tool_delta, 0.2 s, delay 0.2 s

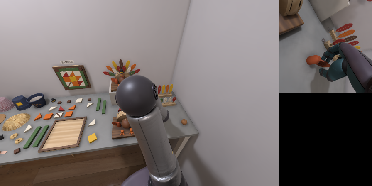R 128 639 494, 29 94 21, -35 -10 93, 20, tips 15 29 124, 24 65 125, 6 64 125, -10 40 66, -21 39 59. Base. Head -20 40. Camera 681, 0 64 77, 100 0 0

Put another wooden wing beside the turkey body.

R500500500500500500492t500504500i500496500m500496500l500500499 B500500500 E501500
